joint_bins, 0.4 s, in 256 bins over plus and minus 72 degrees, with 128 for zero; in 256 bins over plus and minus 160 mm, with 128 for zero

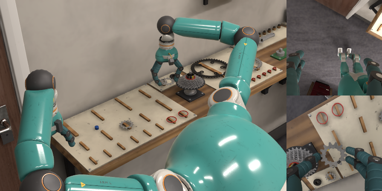R joints 101 112 -64 105 110 -95 -24, 425 -457 967, 0 2 -100, 71 70 2, 54, tips 0 -38 145, 12 33 147, -12 32 147. L joints 159 88 -94 110 -53 105 -33, 399 252 1105, 0 0 -100, 0 -100 0, 126, tips 0 75 145, 12 -74 147, -12 -74 147. Torso joints 372. Base. Camera -331 964 1913, 44 -72 -53, -87 -50 -5

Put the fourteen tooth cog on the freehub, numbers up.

133 141 116 114 128 126 116 80 128 128 128 128 128 128 128 128 128 128 128 128 128 128 128 128 255 128 128 128 128 128 128 128 128 128 128 128 128 128
